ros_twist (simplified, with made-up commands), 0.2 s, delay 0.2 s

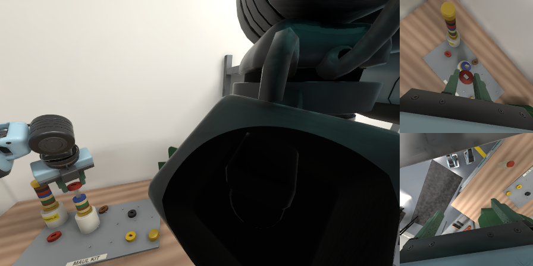R 299 13 373, 0 0 -100, 0 100 0, 110. L 370 529 226, 14 39 -91, 95 -31 1, 32. Base. Camera 196 33 523, 88 34 -34, 36 -93 0

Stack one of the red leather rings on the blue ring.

right_twist: {linear: {x: 0.000, y: 0.000, z: 0.000}, angular: {x: 0.00, y: 0.00, z: 0.00}}
right_gripper: {position: 0.110}
left_twist: {linear: {x: 0.018, y: 0.055, z: -0.002}, angular: {x: 0.00, y: 0.00, z: 0.00}}
left_gripper: {position: 0.020}
cmd_vel: {linear: {x: 0.000, y: 0.000}, angular: {z: 0.00}}
